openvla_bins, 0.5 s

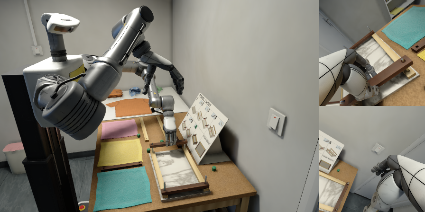R 9 -58 791, 2 92 39, 100 -4 3, 104, tips 9 -10 133, 25 112 135, 7 113 135, -11 113 131. L 49 208 1261, 1 92 39, -17 -38 91, 20, tips 16 -33 135, 25 -69 135, 6 -69 135, -12 -69 131. Base. Camera 771, -2 -92 -39

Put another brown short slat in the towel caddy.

128 128 128 128 128 128 255 128 128 128 128 128 128 128 128 128 128 128 128 128 144 135 128 128 128 12 129 127 127 128 129 127 128 128 128 128 128 128 128 128 128
